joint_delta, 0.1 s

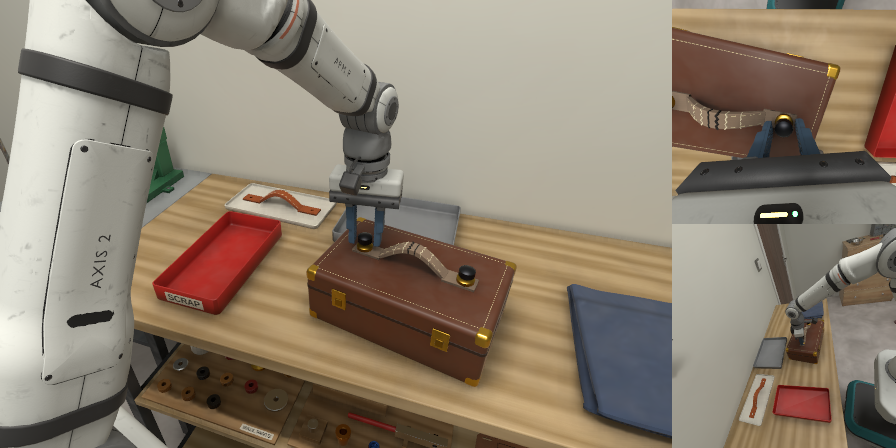R joints 0 22 104 -1 55 160, 565 1 939, -1 -1 -100, -35 94 -1, 32. Torso joints 423. Camera 58 -292 1355, 68 48 -56, 56 -83 -1

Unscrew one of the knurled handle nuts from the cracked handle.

R501501499501501569500
